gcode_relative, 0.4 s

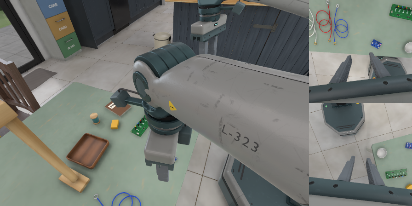R 524 141 206, -16 4 -99, 28 96 -1, 36. L 485 529 163, -1 0 -100, 33 -94 0, 57. Camera 402 679 544, 41 -58 -71, -85 -53 -5

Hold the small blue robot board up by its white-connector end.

T1 G91 G1 X7.9 Y37.2 Z-11.5 A2.7 B7.7 C-13.6 S36.4
T2 G91 G1 X11.7 Y-16.6 Z-31.1 A0.2 B0.3 C16.3 S57.0
